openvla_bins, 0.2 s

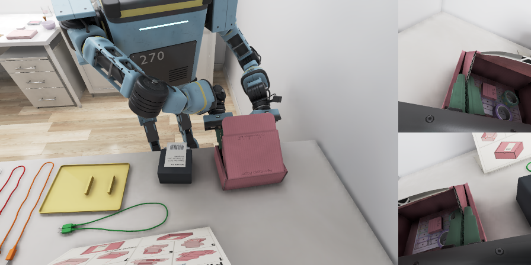R 86 49 747, 12 95 -30, -99 13 1, 2. L 276 29 771, 17 93 -31, -96 10 -25, 2. Base. Camera 693, 1 -67 -74

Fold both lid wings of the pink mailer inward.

127 130 131 120 126 127 1 128 129 132 122 132 127 0 128 128 128
